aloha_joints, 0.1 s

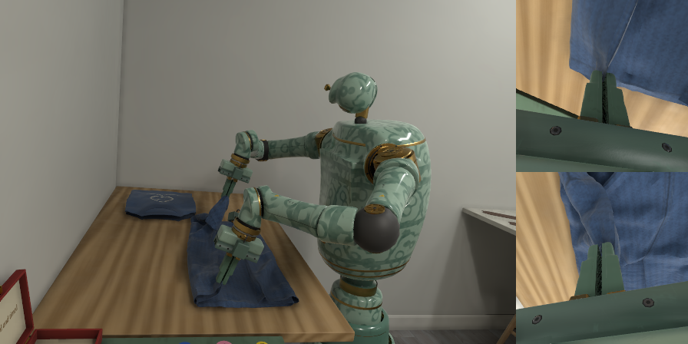R joints 76 49 -66 125 107 -121 15, 462 -199 950, 28 1 -96, -96 -9 -28, 3. L joints 73 58 -76 113 85 -91 -7, 512 271 868, 33 -1 -94, -94 1 -33, 3. Torso joints 287. Base. Camera 643 1172 1319, -20 -96 -19, -98 18 11
[1.273, 1.005, -1.334, 1.977, 1.478, -1.582, -0.119, 0.03, 1.325, 0.854, -1.148, 2.189, 1.863, -2.106, 0.269, 0.03, 0.287, 0.000, 0.000, 0.000]

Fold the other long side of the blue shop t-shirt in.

[1.233, 1.030, -1.337, 2.024, 1.389, -1.538, -0.096, 0.01, 1.237, 0.891, -1.172, 2.292, 1.726, -2.063, 0.338, 0.00, 0.287, 0.000, 0.000, 0.000]
